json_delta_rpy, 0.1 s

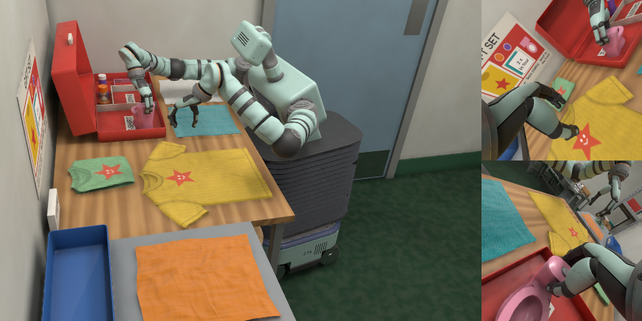R 661 -80 874, 0 -1 -100, -8 100 -1, 30, tips 13 16 105, 18 58 105, 3 59 105. L 619 205 953, 0 0 -100, -90 43 0, 45, tips 13 -11 105, 18 -68 105, 4 -69 105. Base. Camera 1082 1424 1671, -41 -73 -55, -89 44 7

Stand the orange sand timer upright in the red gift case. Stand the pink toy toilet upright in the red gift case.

{"right": {"grip": 0.19}}
